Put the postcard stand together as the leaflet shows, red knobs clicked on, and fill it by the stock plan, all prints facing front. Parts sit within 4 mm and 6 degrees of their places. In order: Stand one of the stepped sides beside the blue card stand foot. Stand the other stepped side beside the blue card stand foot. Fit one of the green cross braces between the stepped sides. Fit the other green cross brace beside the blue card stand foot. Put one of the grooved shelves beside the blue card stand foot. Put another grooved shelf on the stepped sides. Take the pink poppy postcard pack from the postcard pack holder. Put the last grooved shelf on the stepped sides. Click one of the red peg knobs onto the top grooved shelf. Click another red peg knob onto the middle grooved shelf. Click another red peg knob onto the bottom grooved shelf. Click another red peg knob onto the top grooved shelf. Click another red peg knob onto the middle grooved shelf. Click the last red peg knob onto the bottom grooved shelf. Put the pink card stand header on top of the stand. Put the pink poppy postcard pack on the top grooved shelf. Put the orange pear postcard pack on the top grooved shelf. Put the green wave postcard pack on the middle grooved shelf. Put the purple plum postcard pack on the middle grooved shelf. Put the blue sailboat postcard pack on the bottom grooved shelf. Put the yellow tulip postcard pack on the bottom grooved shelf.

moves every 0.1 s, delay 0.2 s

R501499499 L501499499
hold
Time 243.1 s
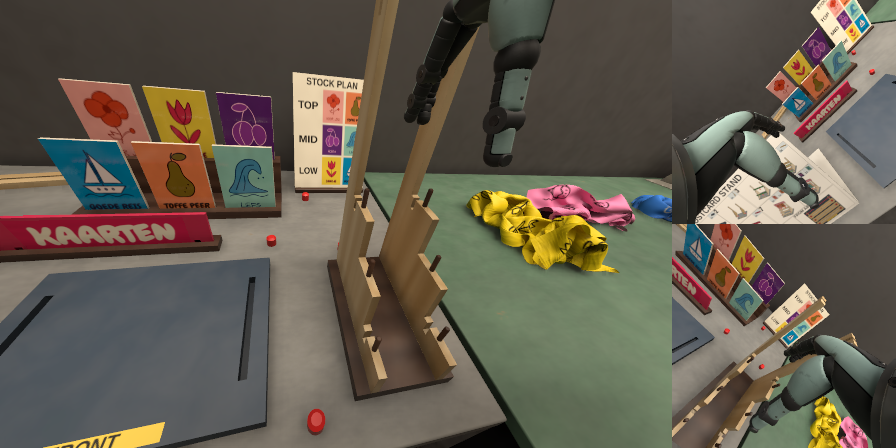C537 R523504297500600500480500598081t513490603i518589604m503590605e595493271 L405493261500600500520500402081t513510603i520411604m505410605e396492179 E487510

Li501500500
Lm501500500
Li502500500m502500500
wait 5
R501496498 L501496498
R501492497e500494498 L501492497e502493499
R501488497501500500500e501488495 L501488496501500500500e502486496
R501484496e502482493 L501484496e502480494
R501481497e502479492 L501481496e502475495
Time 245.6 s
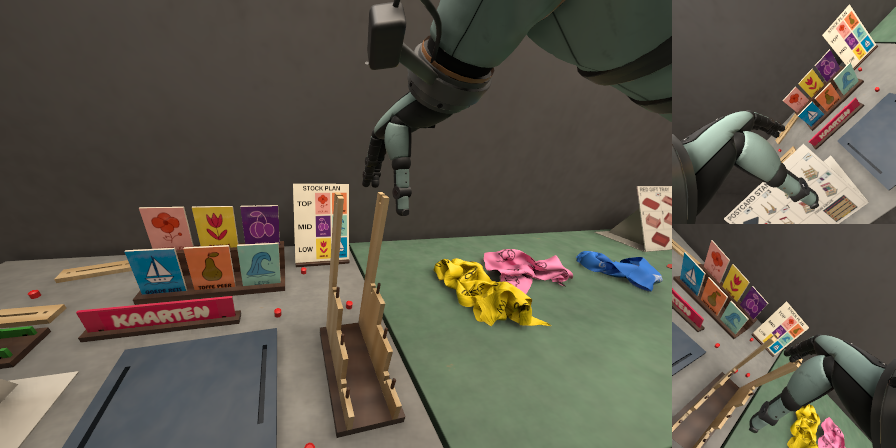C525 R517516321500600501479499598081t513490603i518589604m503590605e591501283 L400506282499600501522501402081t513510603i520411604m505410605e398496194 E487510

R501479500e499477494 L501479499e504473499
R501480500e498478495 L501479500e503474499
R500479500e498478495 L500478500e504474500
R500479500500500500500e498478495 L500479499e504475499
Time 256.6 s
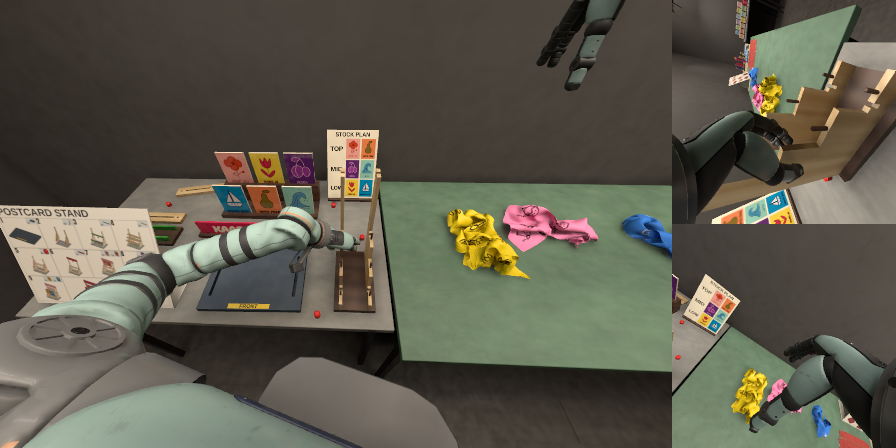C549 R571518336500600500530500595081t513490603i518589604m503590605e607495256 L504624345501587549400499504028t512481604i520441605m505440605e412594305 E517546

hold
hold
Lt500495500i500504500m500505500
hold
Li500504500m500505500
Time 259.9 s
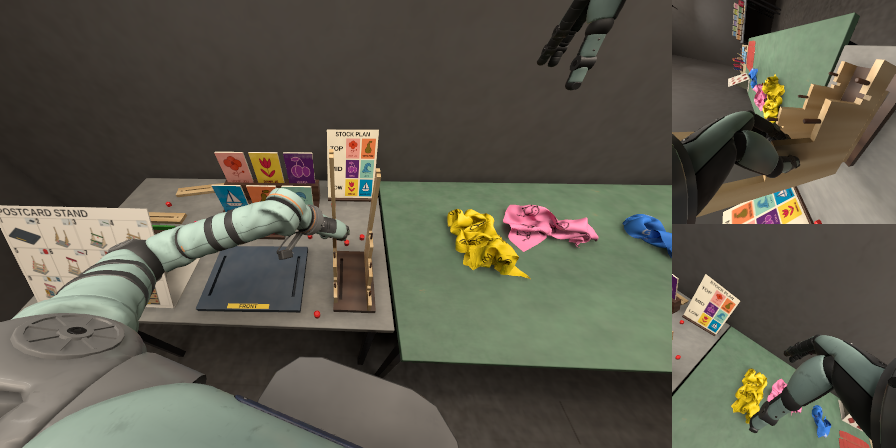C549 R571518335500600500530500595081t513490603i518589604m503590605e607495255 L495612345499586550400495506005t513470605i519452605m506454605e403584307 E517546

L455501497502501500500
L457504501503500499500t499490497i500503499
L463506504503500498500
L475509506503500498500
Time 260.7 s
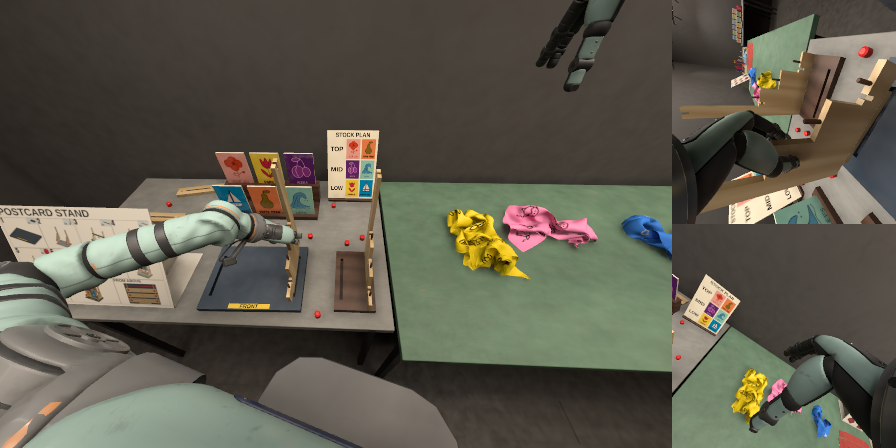C548 R571518336500600500530500595081t513490603i518589604m503590605e608495256 L468618348502583556400498507005t513470605i520452605m506453605e382573289 E517546

L500498498
hold
hold
hold
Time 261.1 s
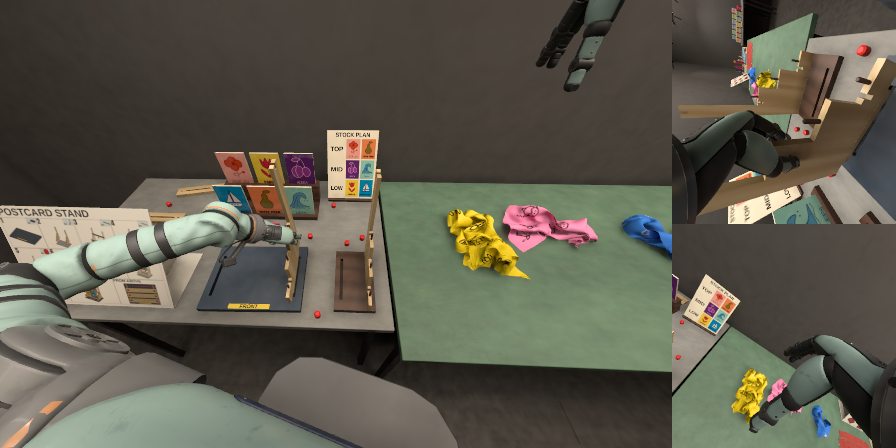C548 R571518336500600500530500595081t513490603i518589604m503590605e608495256 L467618347502583556400498507005t513470605i520452605m506453605e382573288 E517546

hold
hold
L502498498
hold
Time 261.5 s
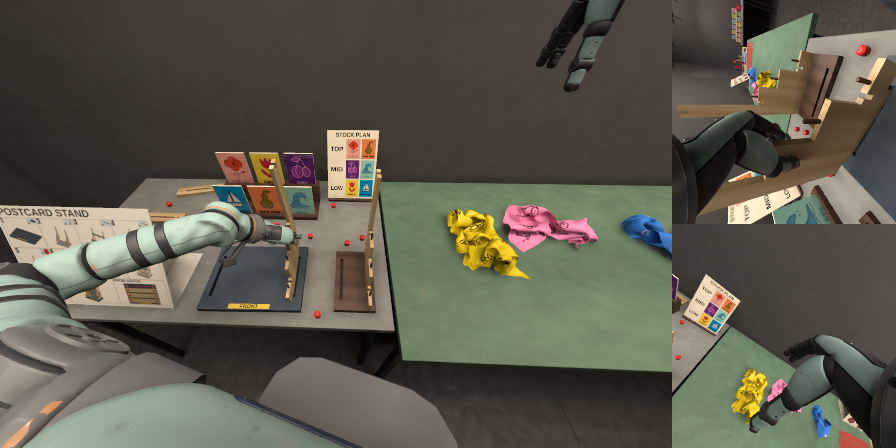C548 R571518336500600500530500595081t513490603i518589604m503590605e608495256 L467618347502583556400498507005t513470605i520452605m506453605e382573288 E517546

hold
hold
L501501498
L501505498
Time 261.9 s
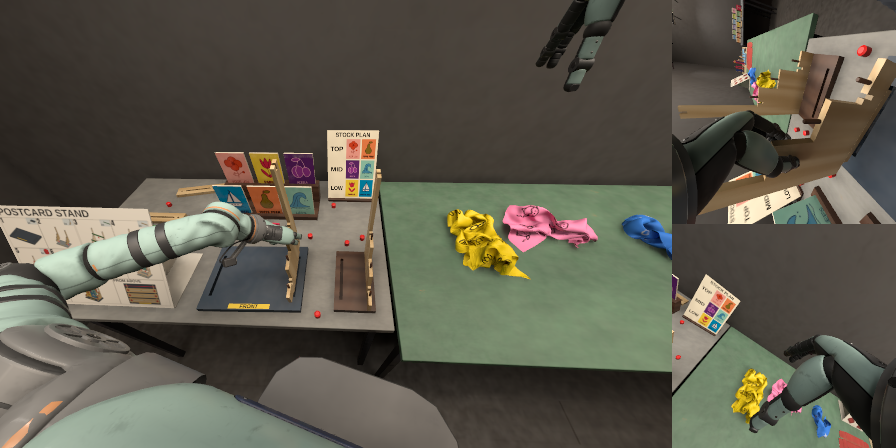C548 R571518336500600500530500595081t513490603i518589604m503590605e608495256 L468618347502583556400498507005t513470605i520452605m506453605e382573289 E517546

L502504499501500500500
L503500499
L503499498
hold
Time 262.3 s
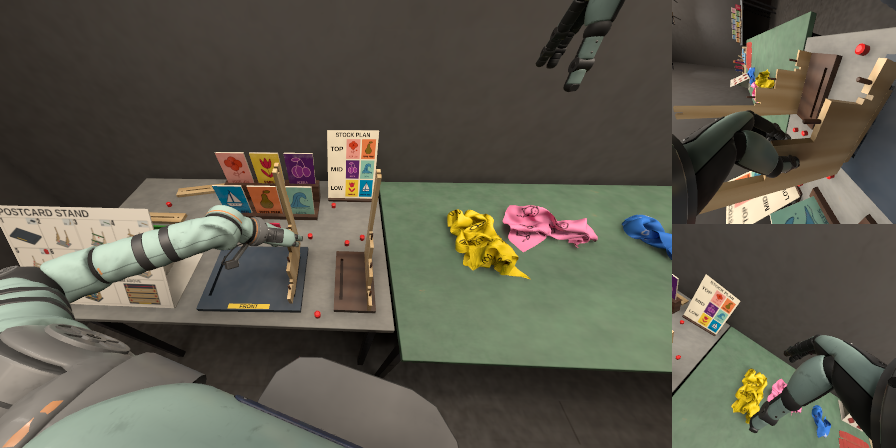C548 R571518336500600500530500595081t513490603i518589604m503590605e608495256 L468621347502582557400498507005t513470605i520452605m506453605e383576288 E517546

L502498499
L503498499
L501498499
L498499499
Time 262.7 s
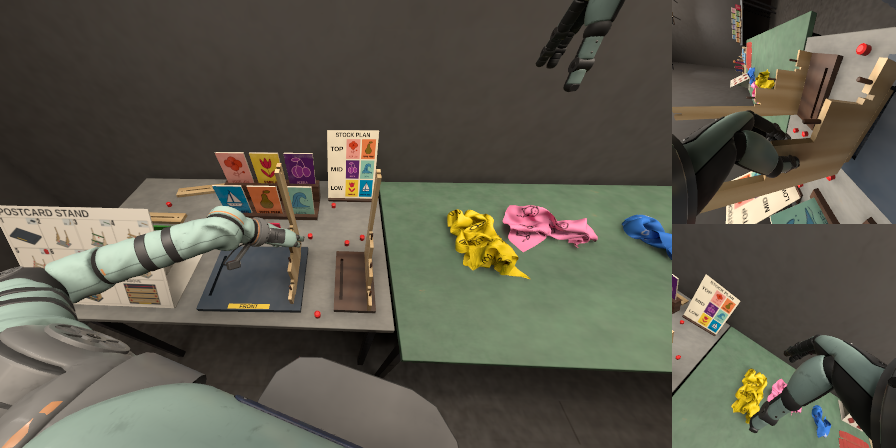C548 R571518336500600500530500595081t513490603i518589604m503590605e608495256 L469621347502582557400498507005t513470605i520452605m506453605e384576289 E517546

L497499499
L498498499t498491497m499507497
L498498500
L498499500
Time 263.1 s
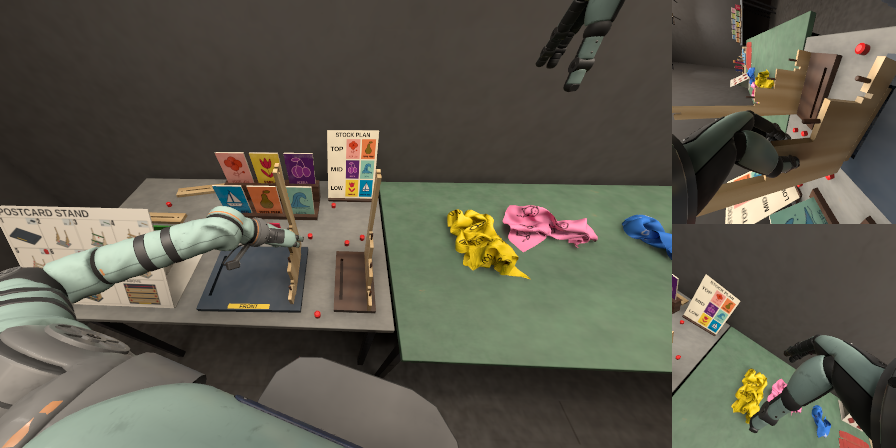C548 R571518336500600500530500595081t513490603i518589604m503590605e608495256 L468621347502582557400498507005t513470605i520452605m505453605e383576288 E517546

L501499499
L504499498
L505499498
L504498498
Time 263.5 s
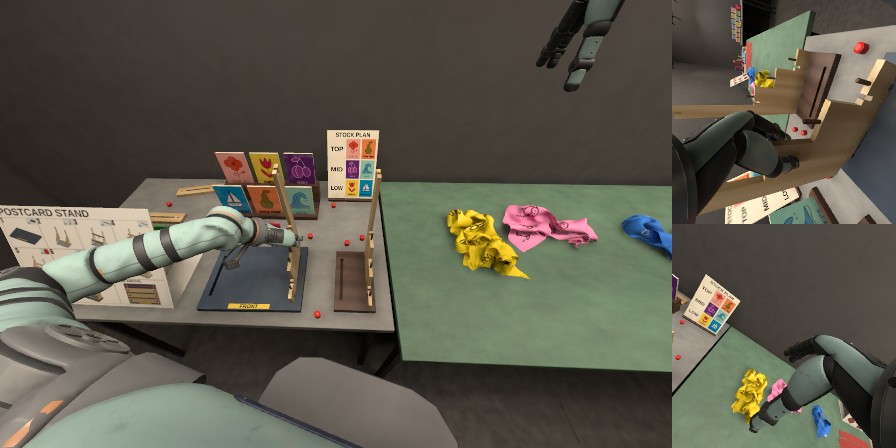C548 R571518336500600500530500595081t513490603i518589604m503590605e608495256 L469622348502582557400498507005t512470605i520452605m505454606e383576288 E517546

L501498496
L498499494
L498500493
L499500494499500500500
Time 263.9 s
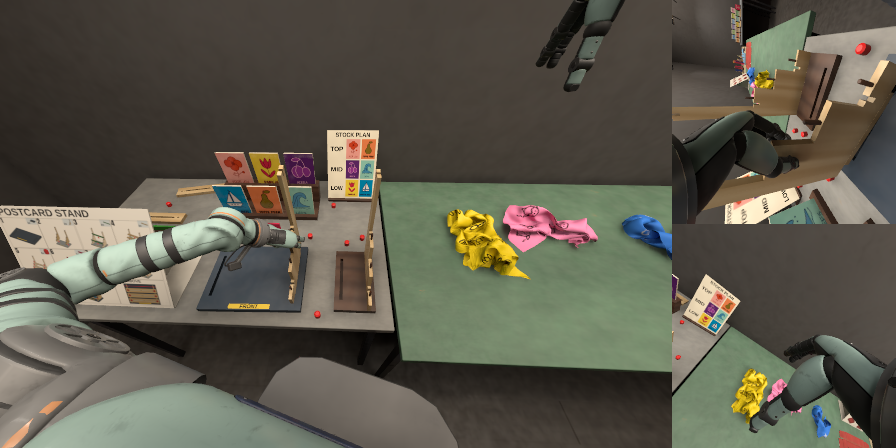C549 R571518336500600500530500595081t513490603i518589604m503590605e608495256 L469622347502582557400498507005t512470605i520452605m505454606e383577288 E517546

L500502499496500500500
L501504505494500500500
L501504507495500500500
L501504506496500500500
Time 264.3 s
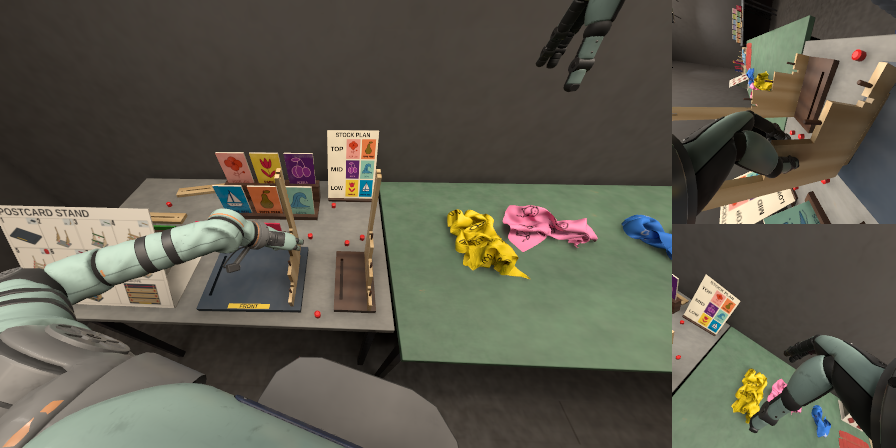C548 R571518336500600500530500595081t513490603i518589604m503590605e608495256 L469624347502585552400498507005t512470605i520452605m505454606e384576289 E517546

L500503503
L500501500
L500500498
hold
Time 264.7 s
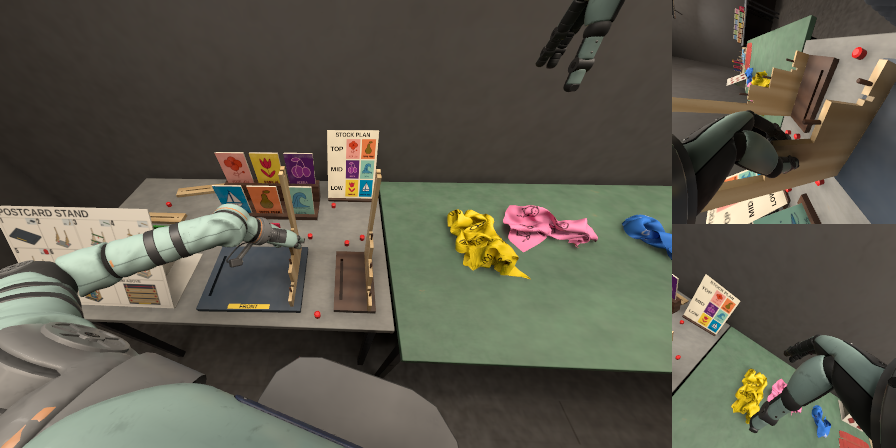C549 R571518336500600500530500595081t513490603i518589604m503590605e608495256 L469626348502587549400498507005t512470605i520452605m505454606e385576291 E517546

hold
L501498499
hold
R499499499500500501500
R496499499500501505500
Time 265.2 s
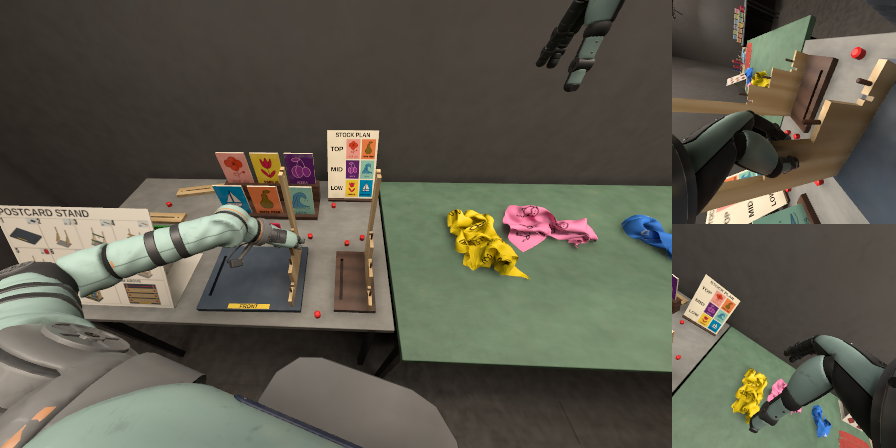C548 R571518336500600500530500595081t513490603i518589604m503590605e608495256 L469626348502587549400498507005t512470605i520452605m505454606e385576291 E517546

R492500499501503509500e500500499
R487501499501505514500e500499498
R482501498500507519500e501499498
R478500499499509524500e501499498
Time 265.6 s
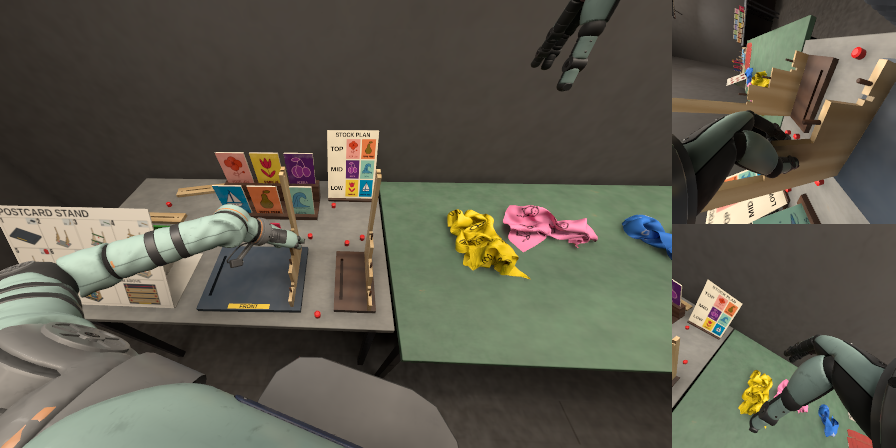C549 R568518336490600500533503594081t513490603i518589604m503590605e608495256 L469626348502587549400498507005t512470605i520452605m505454606e385576291 E517546

R474497500498511530500e501499497 Lt500491497i500502500m500507496
R471494500497514536500e502500496
R469488500494518541500e502500496
R469482501491521545500e502500496
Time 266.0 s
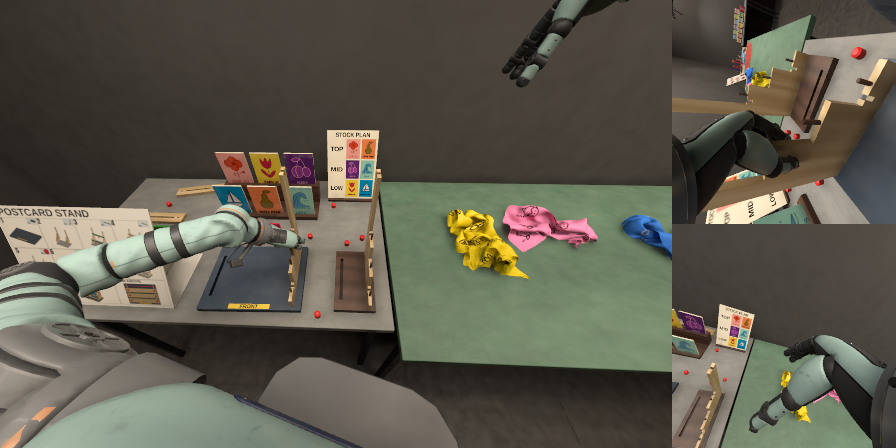C549 R556518337452588503542520588081t513490603i518589604m503590605e608494254 L469626348502587549400498507005t512471605i520452605m505454605e385576291 E517546

R472476503487524550500e503499495
R478470505482527555500e503499494
R486466509478529559500e503500494
R496463514474531562500e503500494
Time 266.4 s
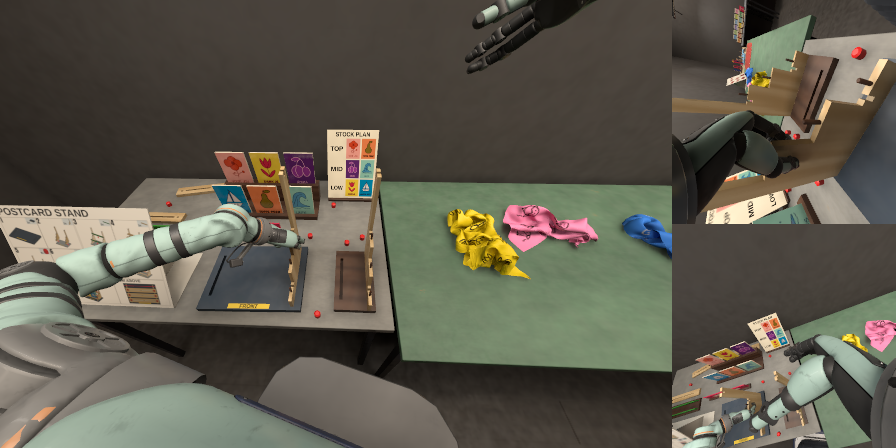C549 R541508339409536518539565566081t513490603i518589604m503590605e609493252 L469626348502587549400498507005t512471605i520452605m505454605e385576291 E517546

R509463518470531564500e503500494
R521468520467531567500e504500494
R532475521466530569500e504500494
R541483521466529570500
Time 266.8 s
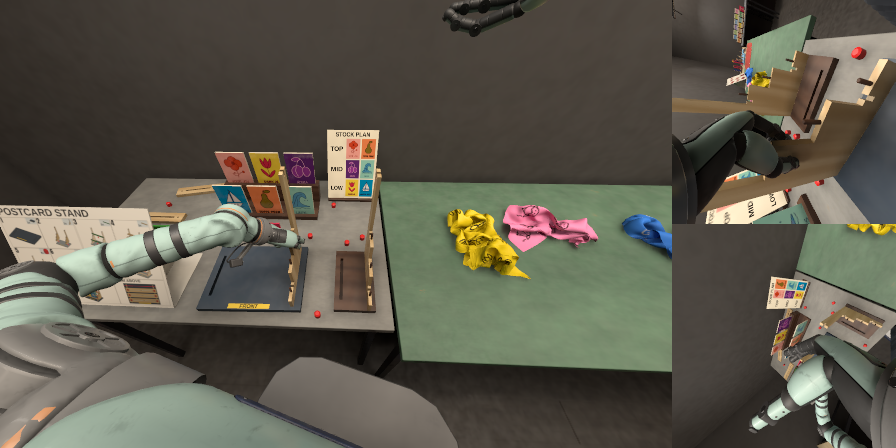C549 R542490348428467561477595523081t513490603i518589604m503590605e610493249 L469626348502587549400498507005t512471605i520452605m505454605e385576291 E517546

R548494520466529570500
R552503516468528570500
R552512511471527569500
R550521506474527566500e502500495
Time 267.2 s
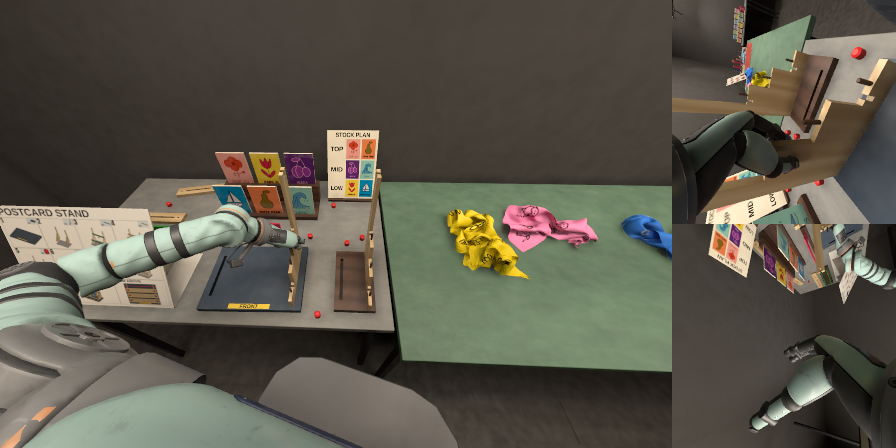C548 R563486359506474596407533515081t513490603i518589604m503590605e611493246 L469626349502587549400498507005t512471605i520452605m505454605e385576291 E517546

R546526501477527563500e501499495 Lt501490497
R541528496481527558500e501499495
R536529492483527552500e501499496
R530529489486526546500e501500497
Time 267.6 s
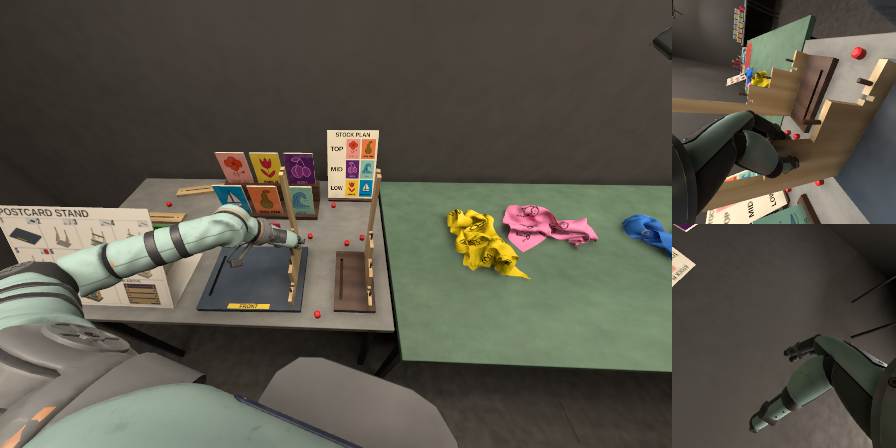C549 R586498361540538584429455554081t513490603i518589604m503590605e612493243 L469626348502587549400498507005t512471605i520452605m505454605e385576291 E517546

R524527487489524540500e500499497
R519523487491521533500
R514518488492518526500
R510515489494515520500
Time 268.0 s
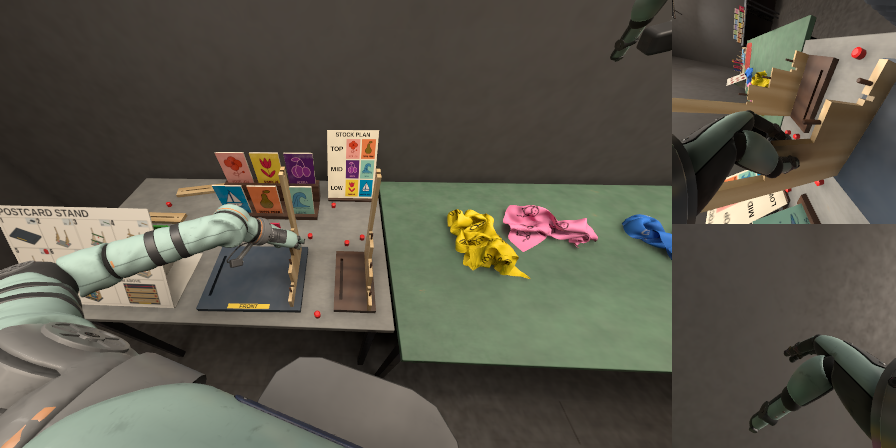C549 R598512356528576559493441580081t513490603i518589604m503590605e613493241 L469626348502587549400498507005t512471605i520452605m505454605e385576291 E517546

R507510492496510513500
R504505495498506507500
R502501497499503503500
hold
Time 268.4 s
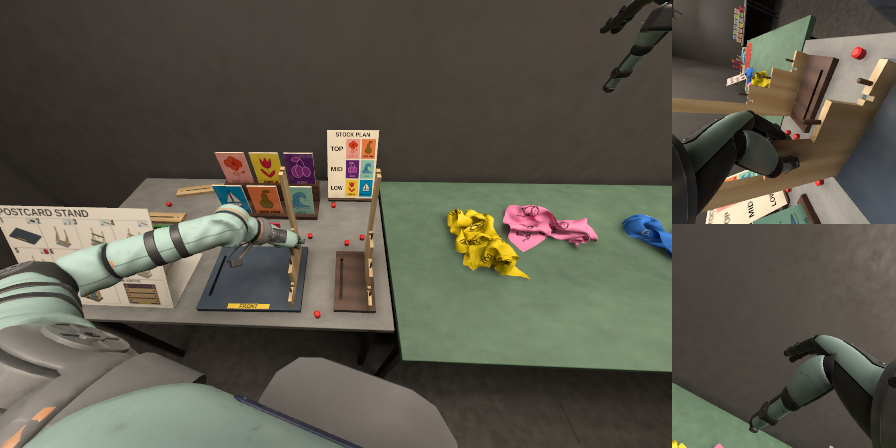C549 R602519352516586548524450583081t513490603i518589604m503590605e613493241 L469626348502587549400498507005t512471605i520452605m505454605e385576291 E517546

hold
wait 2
R500498498
R500497497
hold
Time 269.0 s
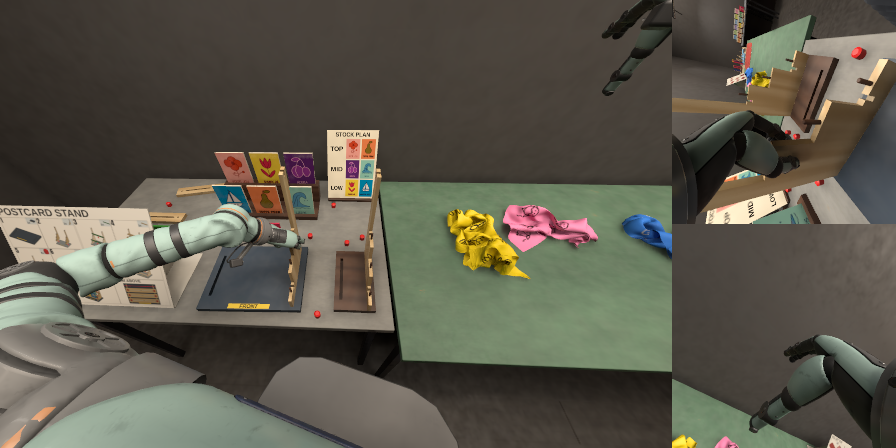C549 R602519352515587547526450583081t513490603i518589604m503590605e613493241 L469626348502587549400498507005t512471605i520452605m505454605e385576291 E517546

hold
R501498498 L500499499t501491497m499506497
Lt500496499i500501500m500503499
Lt500501500i500499500m500499500
Lt500501500
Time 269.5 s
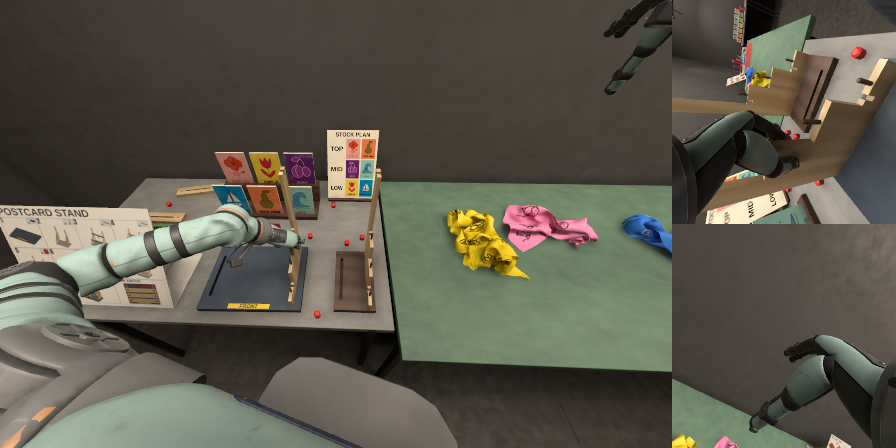C548 R602519352515587547526450583081t513490603i518589604m503590605e613492241 L469626349502587549400498507006t512471605i520452606m505454605e385576291 E517546

Lt500502500i500498500m500498500
Lt500502500i500497500m500498500
Lt500504500i500496500m500496500
Lt500508500i500491500m500490500
Li500491500m500490500
Lm500492500
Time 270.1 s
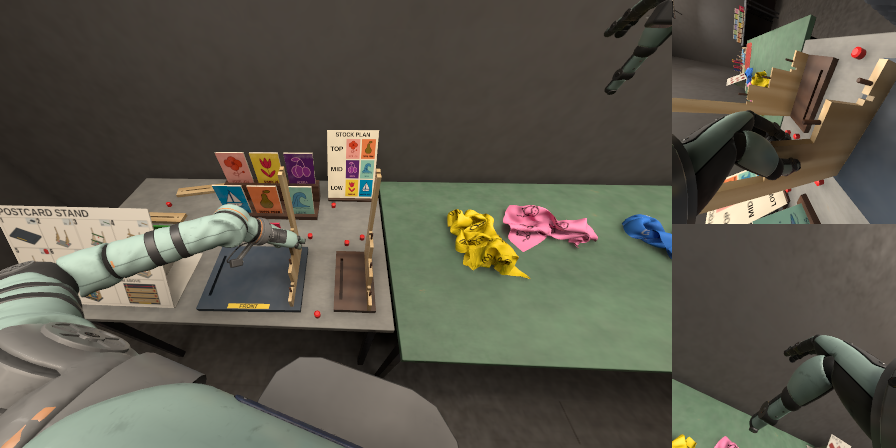C549 R602519352515587547526450583081t513490603i518589604m503590605e613493241 L469626349502587549400498507013t512475605i520448605m505450605e385576291 E517546

Lt501502500
hold
hold
hold
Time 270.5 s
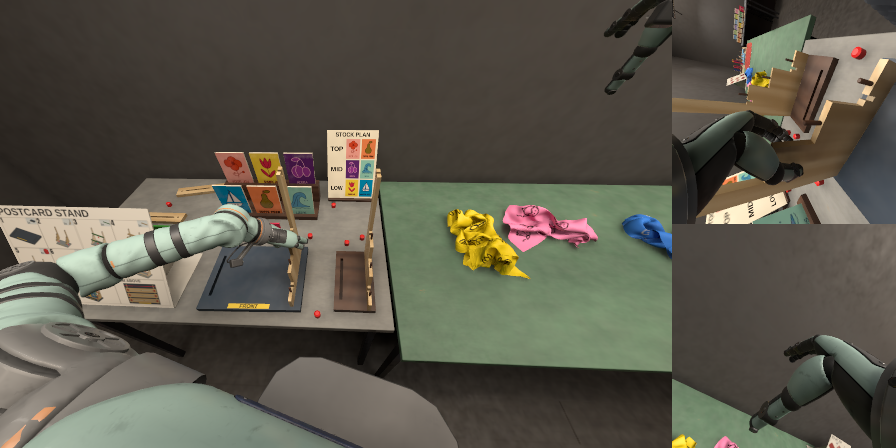C548 R602519352515587547526450583081t513490603i518589604m503590605e613493241 L469626349502587549400498507028t512481605i520440605m506441605e385576291 E517546

hold
L500491494
L499480488e494490497
L499474485500500501500e492486497
